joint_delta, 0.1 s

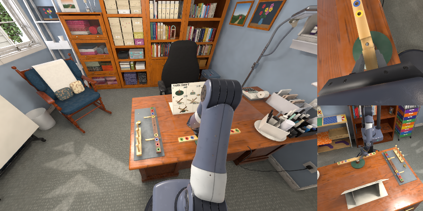R joints 10 45 106 113 -37 129, 447 -197 858, 9 -58 -81, -99 -15 0, 34. Torso joints 511. Base. Camera 25 152 1544, 74 -1 -67, -2 -100 0

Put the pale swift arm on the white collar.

R499511499488502515466 B500500500
